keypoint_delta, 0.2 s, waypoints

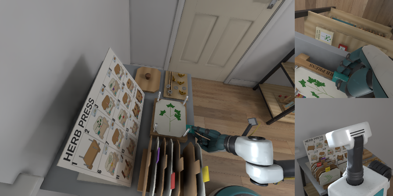R 246 563 256, -81 22 55, 27 96 2, 14, tips 15 33 124, 24 61 126, 7 61 125, -10 40 66, -21 39 60. Base. Camera 608, 6 80 59, 100 -8 0

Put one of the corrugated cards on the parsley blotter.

R516480497502504502499495501t500500500i500500499m501501500r500500500l500500500 B500500500
